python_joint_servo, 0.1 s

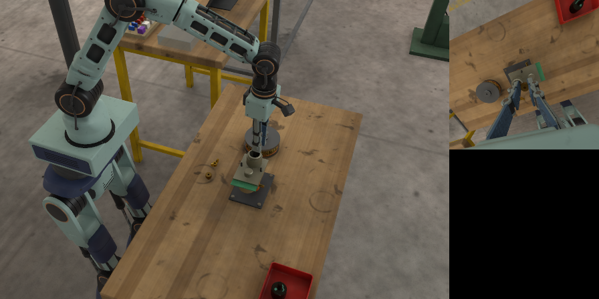R joints -11 26 0 92 0 62 17, 532 102 245, -1 0 -100, -10 -99 0, 20. Torso joints 437. Base. Camera 788 -823 1185, -26 65 -71, 93 37 0
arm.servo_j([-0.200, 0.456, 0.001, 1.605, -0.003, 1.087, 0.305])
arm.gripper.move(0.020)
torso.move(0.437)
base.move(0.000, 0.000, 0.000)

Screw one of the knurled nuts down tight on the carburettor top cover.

arm.servo_j([-0.191, 0.535, 0.017, 1.587, -0.012, 1.022, 0.240])
arm.gripper.move(0.014)
